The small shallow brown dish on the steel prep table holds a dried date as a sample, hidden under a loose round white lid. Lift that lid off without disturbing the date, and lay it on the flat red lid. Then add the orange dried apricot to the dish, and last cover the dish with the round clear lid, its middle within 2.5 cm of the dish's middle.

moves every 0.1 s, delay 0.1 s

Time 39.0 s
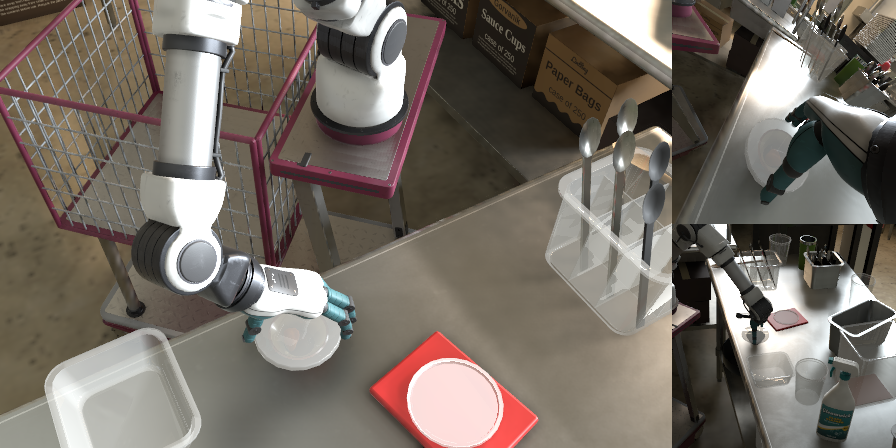C549 R490681366502600500597498522096t515483621i521609623m504609624r488604622e477567426

hold
Rt500505502i500498501m500499500r501500500
Rt500501500i500501500m500501500r501500500
R500498501t500498499i500503499m500503499r500502499
R500496502t500496498i500506497m500504498r500505498
R500489502t500491494i500510494m500510493r500511494
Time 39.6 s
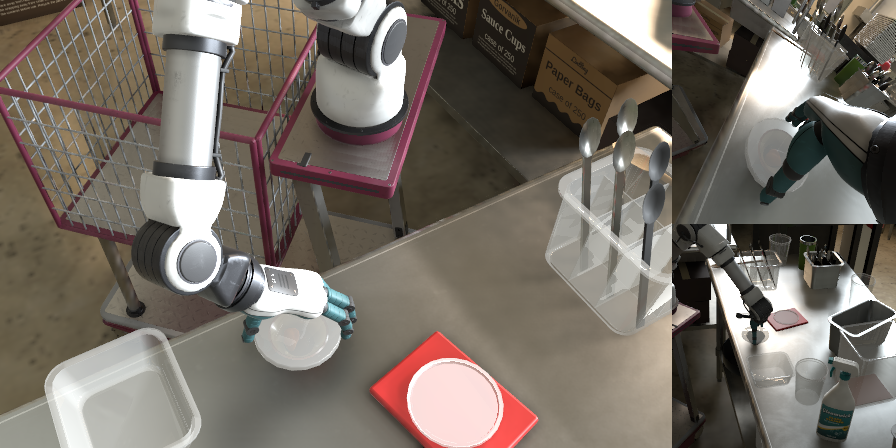C549 R490681366502600500597498522096t515482621i521610622m504610624r488605622e477567426

R499482501t503489493i500512492m500510493r500514492
R500472503t501493494i500510493m500508494r500511493
R500463505t498498497i500502496m500503497r500507496
R501457510t498501500i500502497r500503498
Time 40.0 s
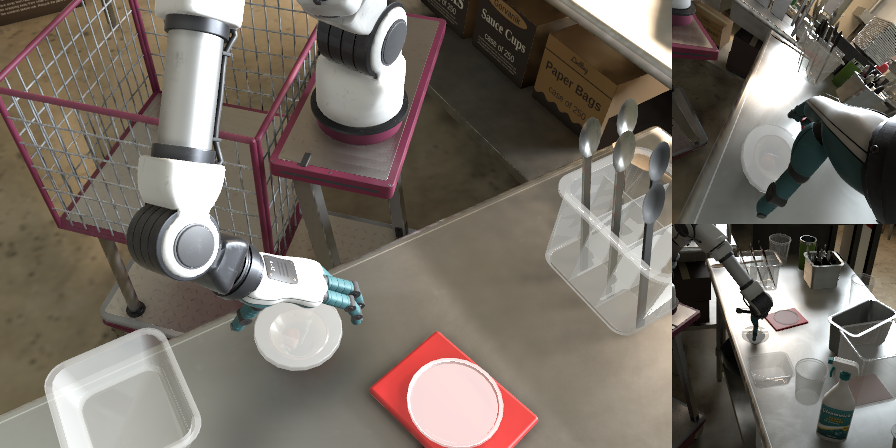C549 R490674366502600500597498522096t517471614i521619618m504621616r488620614e479564430

R502456515i500502497
R503459519
R503463522i500501499
R503472519
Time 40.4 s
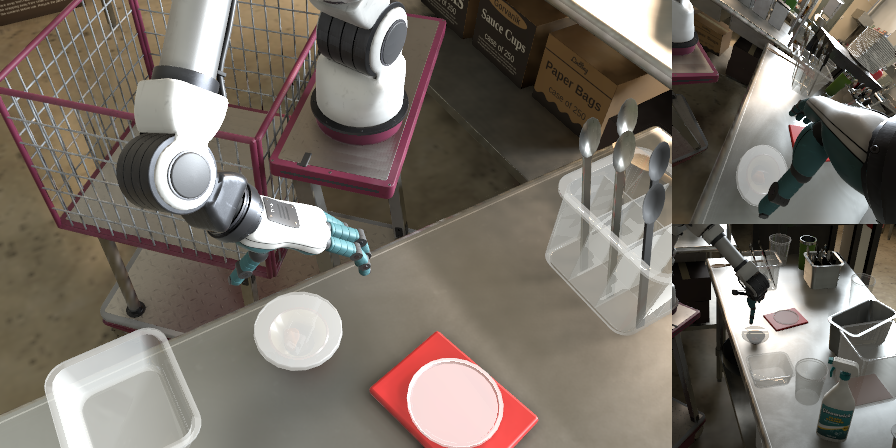C549 R491655372502600500597498522096t515472614i521621615m504622615r488622612e486555441

R502480515
R500489509
hold
hold
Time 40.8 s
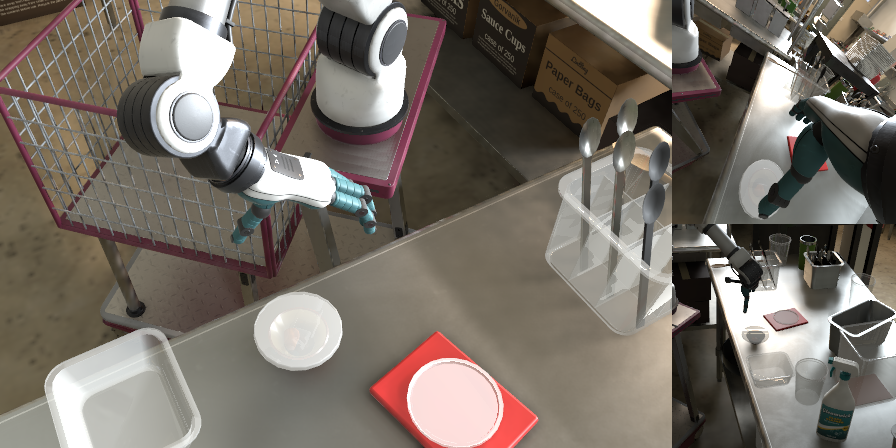C549 R493646378502600500597498522096t515472614i521621614m504622615r488622612e490551448

hold
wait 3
R500498502
hold
hold
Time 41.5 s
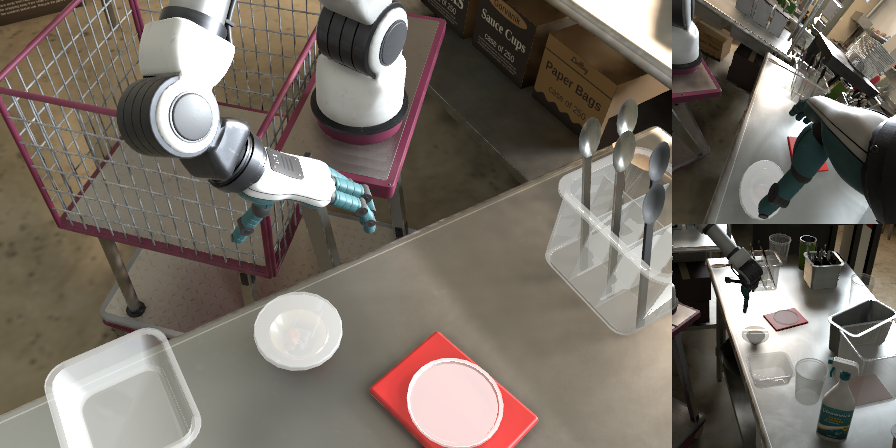C549 R493646378502600500597498522096t515472614i521621614m504622615r488622612e490551448

R499499501
hold
hold
hold
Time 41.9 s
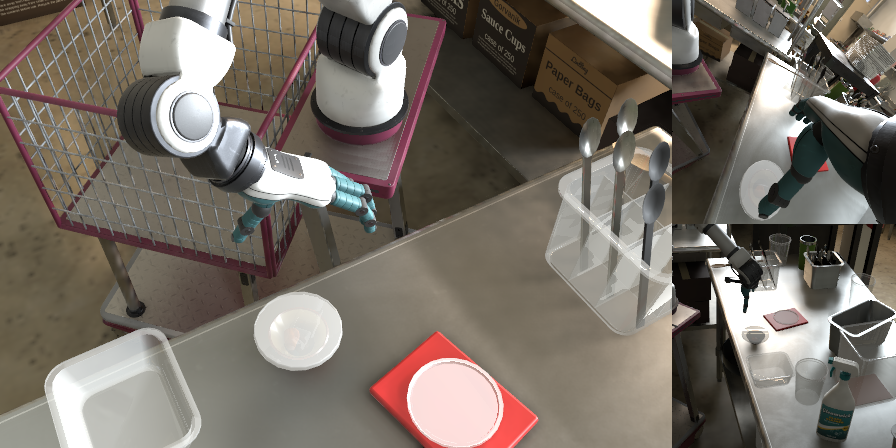C549 R493646378502600500597498522096t515472614i521621614m504622615r488622612e490551448

hold
hold
hold
hold
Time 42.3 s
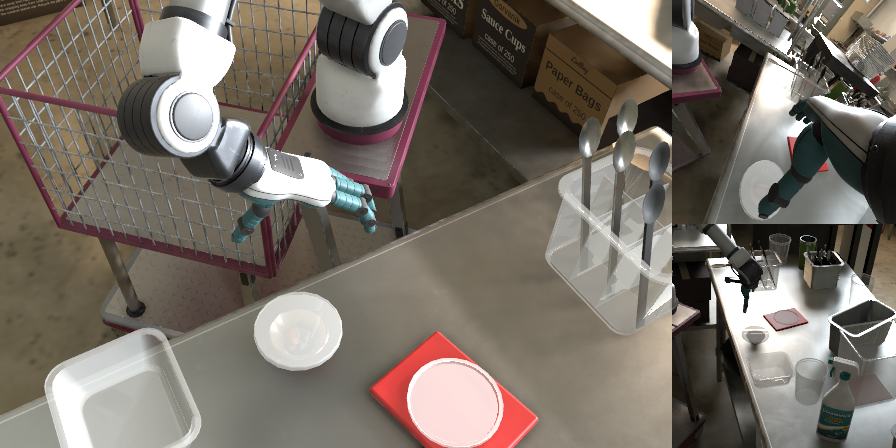C549 R493646378502600500597498522096t515472614i521621614m504622615r488622612e490551448

done
